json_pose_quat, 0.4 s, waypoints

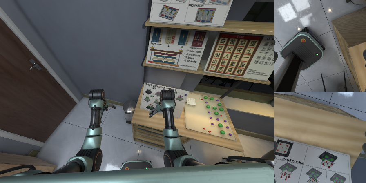R 453 -191 1019, 0 0 -100, 0 100 0, 126, tips 0 -75 146, 12 74 147, -12 74 147. L 475 214 1020, 0 0 -100, 73 -68 0, 126, tips 0 75 145, 12 -74 147, -12 -74 147. Base. Camera 130 -4 1674, 65 -3 -76, -4 -100 0
{"right": {"position": [0.453, -0.191, 1.019], "rotation": [0.001, 0.000, -1.000, 0.000], "gripper": 0.126, "thumb": [0.000, -0.075, 0.146], "index": [0.012, 0.074, 0.147], "middle": [-0.012, 0.074, 0.147]}, "left": {"position": [0.475, 0.214, 1.020], "rotation": [0.001, 0.917, 0.398, -0.001], "gripper": 0.126, "thumb": [0.000, 0.075, 0.145], "index": [0.012, -0.074, 0.147], "middle": [-0.012, -0.074, 0.147]}, "base": [0.000, 0.000, 0.000]}

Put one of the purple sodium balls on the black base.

{"right": {"position": [0.453, -0.192, 1.019]}, "left": {"position": [0.475, 0.213, 1.020]}, "base": [-0.018, -0.101, 0.163]}
